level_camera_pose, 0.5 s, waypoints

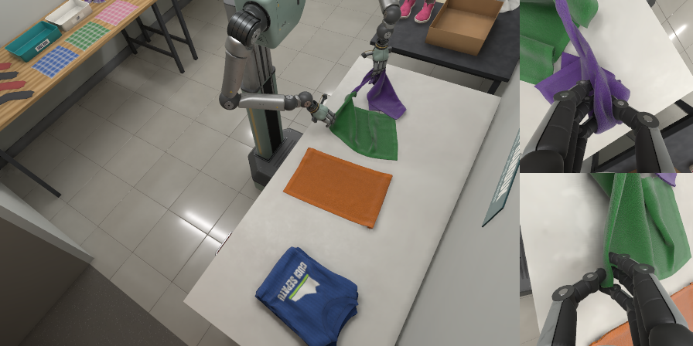R 172 1400 1162, 53 85 6, 73 -42 -54, 1, tips 0 -9 143, 23 9 150, 0 10 149, -23 -7 141. L 436 1299 1403, -3 100 -1, -12 0 99, 1, tips 0 6 142, 23 -20 153, 0 -12 151, -23 7 143. Base. Camera 2266, -12 84 53, 99 14 0
R543850541553585506573458446001t500500500i500500500m500500500r500500500 L609825601497600499488500599001t500500500i500500500m500500500r500500500 B500500500

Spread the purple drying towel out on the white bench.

R540852538551586504574459447000t500517489i500478489m500481491 L614823605498600500488499599000t500485490i500533486m500523489r500504497
